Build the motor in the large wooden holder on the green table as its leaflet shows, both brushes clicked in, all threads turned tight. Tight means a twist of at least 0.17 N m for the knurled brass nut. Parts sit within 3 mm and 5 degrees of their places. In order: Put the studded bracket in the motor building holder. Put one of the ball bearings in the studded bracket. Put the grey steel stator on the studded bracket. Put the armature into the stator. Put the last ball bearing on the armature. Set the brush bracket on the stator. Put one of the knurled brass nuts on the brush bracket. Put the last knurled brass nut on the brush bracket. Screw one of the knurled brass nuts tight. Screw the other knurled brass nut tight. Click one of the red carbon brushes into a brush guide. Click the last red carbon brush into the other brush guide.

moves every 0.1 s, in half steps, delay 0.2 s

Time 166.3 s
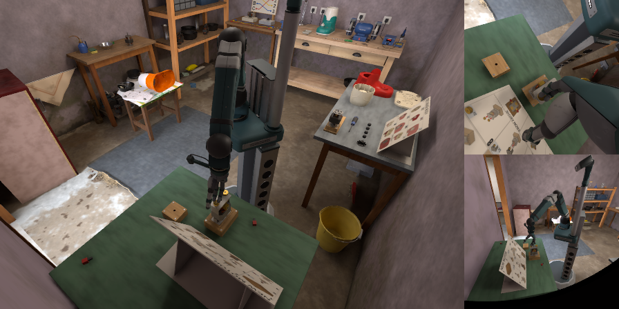C541 R485666377482580443524560576075t515502624i524592626m506592625e499558458

R499510502
R497518503500508500500
R491514505500548500500
R485512506500592500500
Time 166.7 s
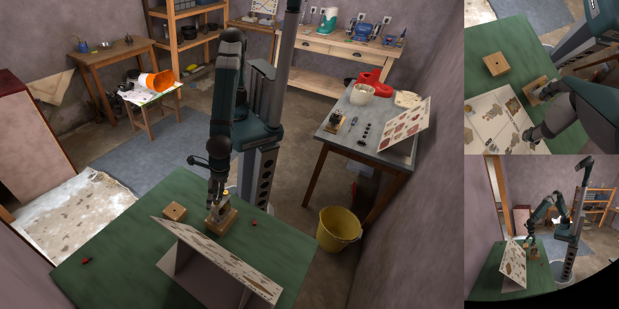C541 R485667377482580443524560576074t515502624i524590626m506592625e499559458

R482510509500614500500i501505500m500501501
R483510513498618501500
R486510516498620501500i501507499
R489510520498622501500i501508499m500502501
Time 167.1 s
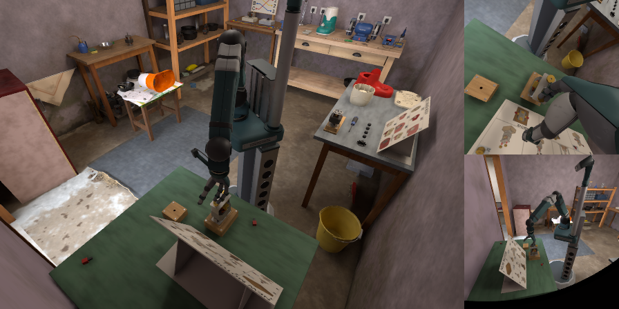C541 R481667381448580470569560541072t515502624i523587626m506591625e498560455

R493510521498622501500i501509499
R498510523500622500500i501509499
R504510522500622500500i501509499m500502501
R510512520500620500500i501510499m500502501
